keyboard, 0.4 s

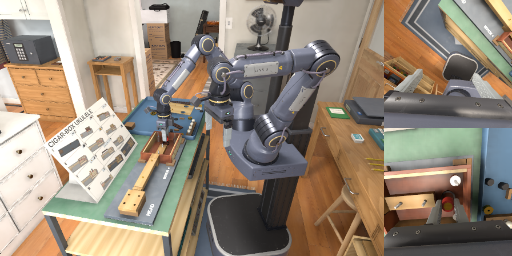R -146 690 1077, 0 100 0, 20 0 98, 25. L 79 454 722, 0 100 0, -43 0 91, 110. Base. Camera 1606, -1 51 86, 100 2 0

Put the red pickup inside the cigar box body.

R> a1 f8 w1 x25
